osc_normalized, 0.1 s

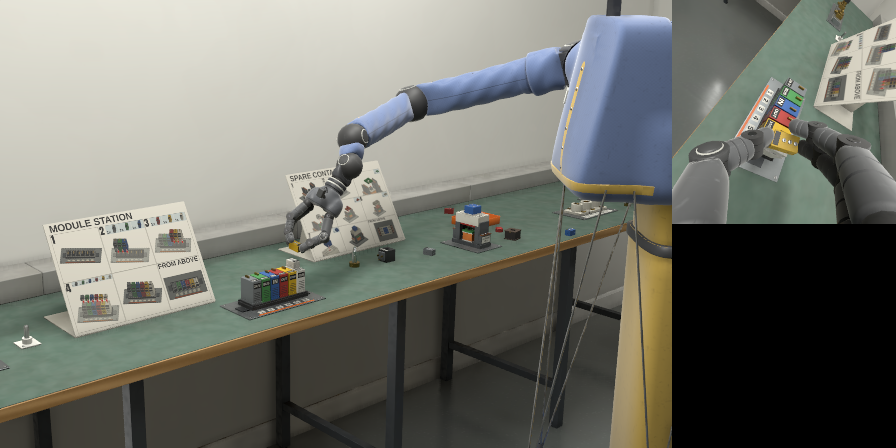R 910 112 167, 53 39 -76, 83 -41 37, 23, tips 0 -24 176, 15 15 176, -15 27 179. Base. Camera 690 2529 853, 5 -97 -25, -100 -5 1

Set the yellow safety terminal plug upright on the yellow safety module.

[0.059, 0.032, -0.016, 0.073, 0.045, -0.052, 0.89, 0.000, 0.000, 0.000, 0.000, 0.000, 0.000, 0.000, 0.007, 0.007, 0.000, 0.000, 0.000]
